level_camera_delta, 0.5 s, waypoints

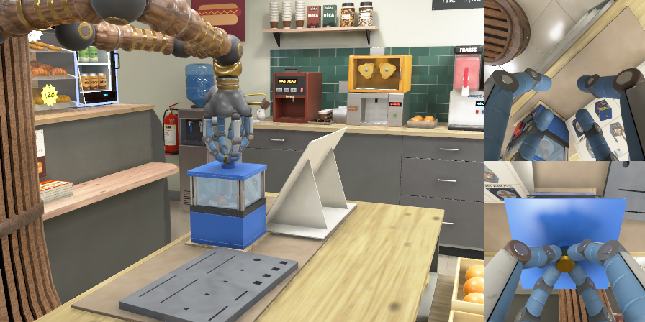R -38 245 1430, 0 100 0, -93 0 -36, 20, tips 0 -19 178, 20 0 178, 0 21 178, -20 0 177. L -55 235 1740, 0 100 0, 41 0 91, 56, tips 0 38 179, 38 0 179, 0 -38 179, -38 0 179. Base. Camera 493, 0 18 98, 100 1 0

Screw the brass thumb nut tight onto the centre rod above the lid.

R500502500499607500486t499520488i473497483m501470481r528503482 L500499501501500500501t500501500i501500500m500500500r499500500 B499500500
